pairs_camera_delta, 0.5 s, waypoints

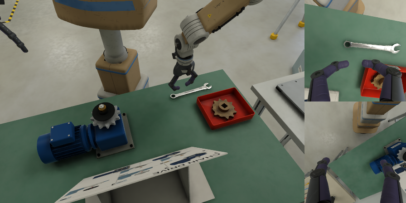R -509 -197 688, 6 63 78, 94 22 -25, 126, tips 0 -74 146, 0 74 147. L 133 -62 862, 6 63 78, 89 -39 25, 28, tips 0 23 130, 0 -22 130. Base. Camera 718, -6 -63 -77

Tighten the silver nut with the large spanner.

R: position x=+0 y=+0 z=+0 rotation rx=-0.1 ry=+0.0 rz=+0.0 thumb thumb_x=+0 thumb_y=+0 thumb_z=+0 index index_x=+0 index_y=+0 index_z=+0 | L: position x=+53 y=-16 z=+49 rotation rx=-3.7 ry=-38.7 rz=-47.6 grip=-1 index index_x=+0 index_y=+0 index_z=+0 | base forward=+0 left=+0 turn_left=+0.0
